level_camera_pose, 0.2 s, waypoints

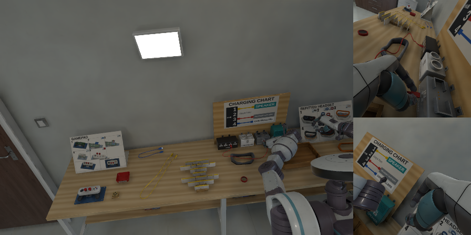R 849 1113 1312, -22 81 55, -36 -59 72, 8, tips 21 38 153, 24 78 155, 9 54 92. L 560 1334 1438, -17 67 72, 89 -20 40, 0, tips 18 -44 153, 28 -69 155, 9 -56 79. Base. Camera 2186, -7 57 82, 99 12 0
R712778578478581555464441572008t500500500i500500500m500500500 L640834610483567572589480540000t500500500i500500500m500500500 B500500500

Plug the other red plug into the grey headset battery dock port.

Rt501499500i500499500m500501499 Lt506479493i501521492
